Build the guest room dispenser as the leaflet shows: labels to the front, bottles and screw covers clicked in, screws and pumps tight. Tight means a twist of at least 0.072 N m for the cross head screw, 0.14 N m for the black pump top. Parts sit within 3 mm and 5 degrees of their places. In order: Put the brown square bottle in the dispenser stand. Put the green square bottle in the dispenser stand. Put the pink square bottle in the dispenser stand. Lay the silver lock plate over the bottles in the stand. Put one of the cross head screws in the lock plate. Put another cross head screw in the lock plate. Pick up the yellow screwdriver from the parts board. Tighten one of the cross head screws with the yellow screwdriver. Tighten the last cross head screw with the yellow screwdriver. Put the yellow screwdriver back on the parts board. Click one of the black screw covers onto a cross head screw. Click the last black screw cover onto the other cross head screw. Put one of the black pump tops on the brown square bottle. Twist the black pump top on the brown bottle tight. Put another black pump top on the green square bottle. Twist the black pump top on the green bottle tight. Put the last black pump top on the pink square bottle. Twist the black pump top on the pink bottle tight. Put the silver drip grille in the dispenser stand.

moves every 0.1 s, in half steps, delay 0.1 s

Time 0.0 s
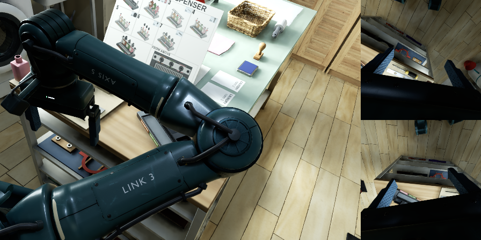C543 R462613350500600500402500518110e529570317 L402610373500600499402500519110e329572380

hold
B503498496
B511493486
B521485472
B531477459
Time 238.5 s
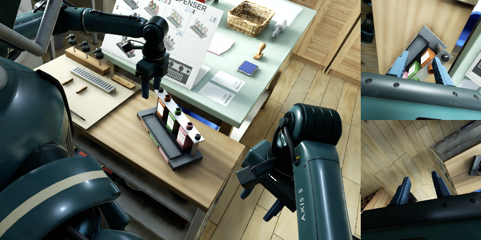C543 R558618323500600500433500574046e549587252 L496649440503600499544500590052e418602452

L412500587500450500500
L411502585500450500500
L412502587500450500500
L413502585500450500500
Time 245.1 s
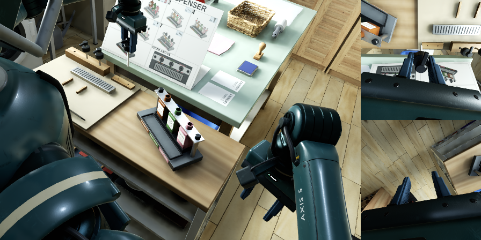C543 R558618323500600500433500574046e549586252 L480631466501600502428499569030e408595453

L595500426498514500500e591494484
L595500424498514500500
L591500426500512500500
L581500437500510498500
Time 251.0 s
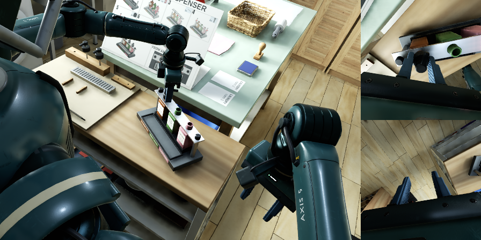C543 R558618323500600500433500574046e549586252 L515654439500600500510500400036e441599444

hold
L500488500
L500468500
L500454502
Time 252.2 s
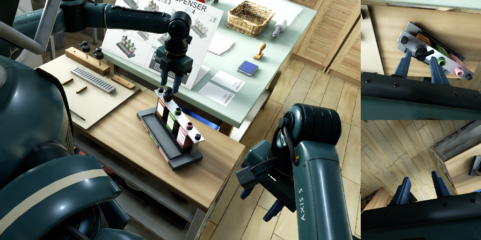C543 R558618323500600500433500574046e549585252 L515644439500600500583500444040e441596445

L500500500500376500500
L500500500498376500500e498502500
L500500500498378500500
L500500500498376500500
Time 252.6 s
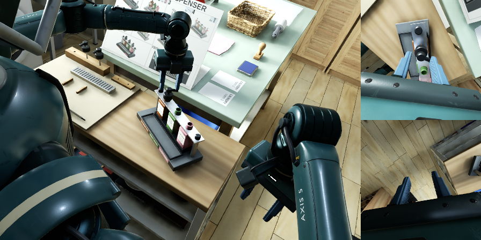C543 R558618323500600500433500574046e549586252 L515644439500600500592500540040e441596445

L500500498498376500500e502504500
L500500500500378500500
L500500500500376500500
L500500500498376500500e500500500
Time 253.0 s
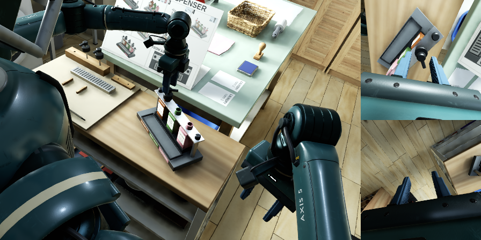C543 R558618323500600500433500574046e549586252 L515644439500600500538500593040e441597445

L500500500498376500500
L500500500500378498500
L500500500500376498500
L500500500498376500500e500500500
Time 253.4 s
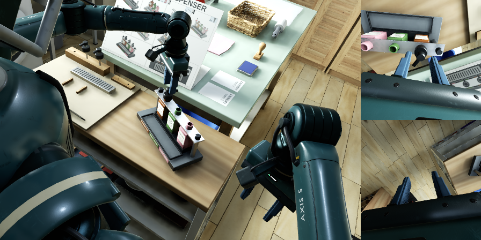C543 R558618323500600500433500574046e549586252 L515644439501600500443500582040e440598445

L502500500498376500500
L502500500498376500500
L500500500498378498500
L500500500500376498500
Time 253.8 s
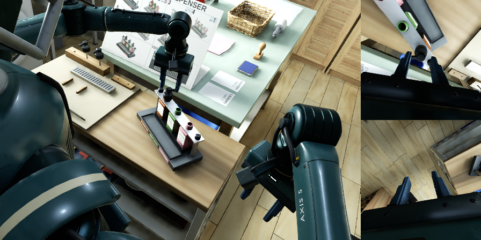C543 R558618323500600500433500574046e549587252 L515644439500600500402500518040e441598444

L500500500500376500500e500506498
L500500500498376500500
L500500502498378500500
L500512500498402500500e500510498
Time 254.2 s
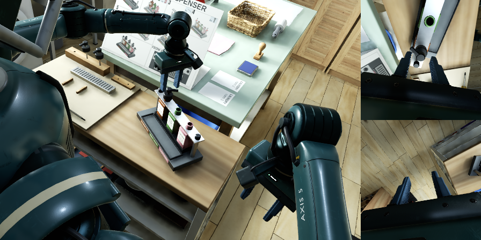C543 R558618323500600500433500574046e549586252 L515644439500600501424500436040e441600444

L500532500500450500500e496510501
L498548500e494518501
L500550500
L500536500
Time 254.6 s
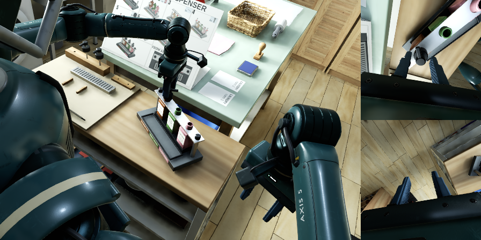C543 R558619323500600500433500574046e549587252 L515650439499600500459500409040e441603444

hold
L500504500500500500460
hold
hold
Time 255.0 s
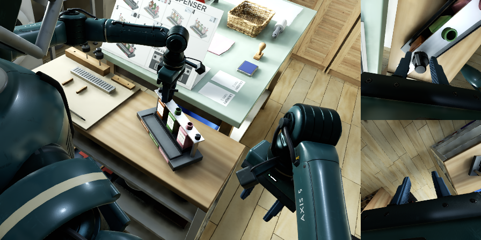C543 R558618323500600500433500574046e549587252 L515654439499600500459500409036e441605443

hold
L500500500500528500500
L500500500500574500500
L500500500502608500500
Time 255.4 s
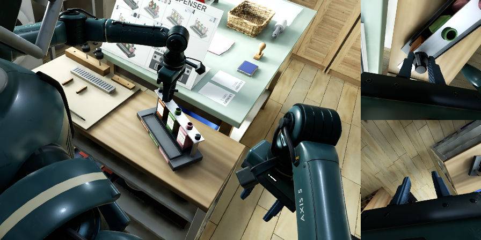C543 R558618323500600500433500574046e549587252 L515654439499600500453500412030e441605443

L500500500502622500500e496490503
L500500500502624500500
L500500498502624500500
L500500498502622500500
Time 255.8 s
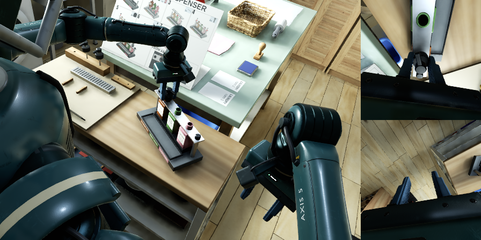C543 R558618323500600500433500574046e549586252 L515655439500600500403500475030e440604444

L500500498502624500500e496490503
L500500498500626500500
L500500498500624500500
L498500498502624500500
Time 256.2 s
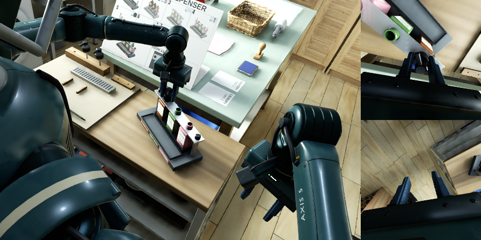C543 R558618323500600500433500574046e549586252 L515655439500600500419500558030e440602444

L498500498502624500500e498492502
L498500500502624500500
L498500500502624502500
L498500500502624502500e502488502
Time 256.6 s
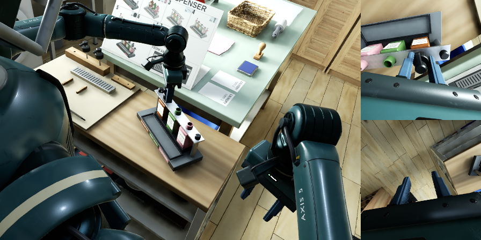C543 R558618323500600500433500574046e549586252 L515655439501600499494501600030e440601444

L498500500502624502500
L498500500502622500500
L498500500502624500500
L498500500504624499500
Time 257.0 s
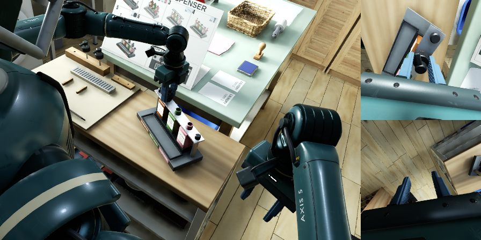C543 R558618323500600500433500574046e549587252 L515655439500600499580501560030e440600444

L498500500504624499500e498494500
L500500500502624500500
L500500500502624500500
L500500500502624500500e500490502
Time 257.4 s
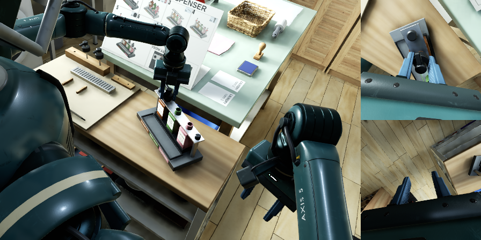C543 R558618323500600500433500574046e549586252 L515655439499600499599501486030e441599444

L500500500502624500500
L500500500502624500500
L500500500502626500500
L500500500502598500500
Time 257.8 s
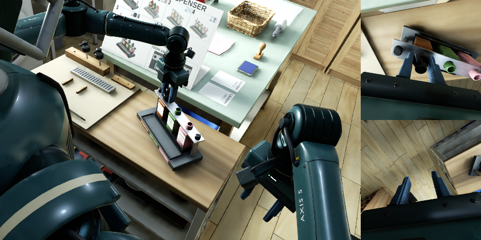C543 R558618323500600500433500574046e549587252 L515655439499600500552500414030e441598444

L500500500500550500500
hold
hold
hold
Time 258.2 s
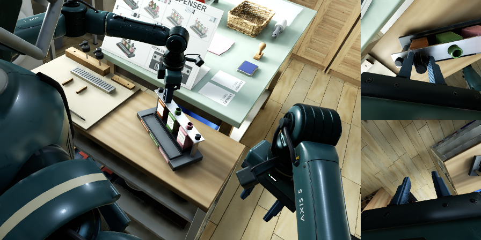C543 R558618323500600500433500574046e549587252 L515655439499600500510500400030e441599444

L500500500500500500510
hold
hold
hold
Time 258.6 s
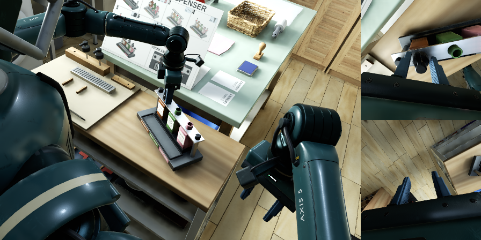C543 R558618323500600500433500574046e549587252 L515655439499600500510500400040e441599444

L500488500
L500468500
L500454500e500470502
Re500498498 L500450500
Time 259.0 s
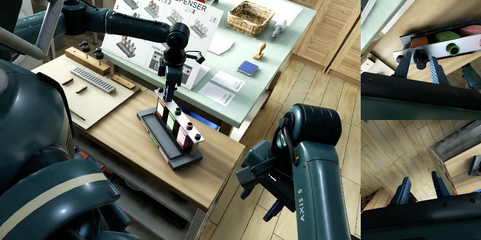C543 R558618323500600500433500574046e549587252 L515650439500600500510500400040e441596445

L500462500500474500500
L500480500500426500500
L498498500500392500500
L500502500500380500500
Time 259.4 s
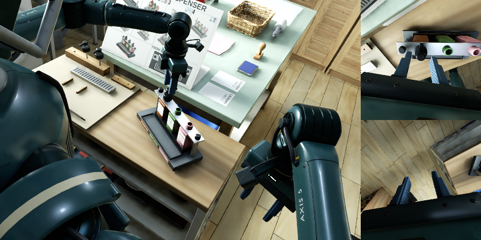C543 R558618323500600500433500574046e549587252 L515645439500600500542500409040e441592445

L500502500498378500500
L500500500498376500500
L500500500498376500500e498502500
L500500500500376500500
